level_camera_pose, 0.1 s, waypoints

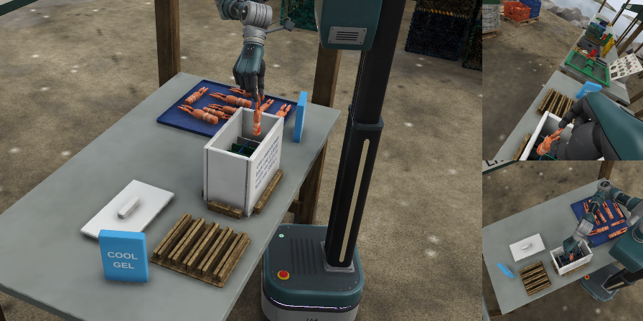R 76 703 1308, 20 97 -9, -39 0 -92, 10, tips 15 30 125, 15 65 125, 6 44 69, -10 41 61, -21 40 56. Base. Camera 1063, 2 58 81, 100 -4 0
R519676577520597491461500408010t500500500i500500500m500500500r500500500l500500500 B500500500

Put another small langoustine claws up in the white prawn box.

R519678577520597491461500408000t500504498i501497499r500499501
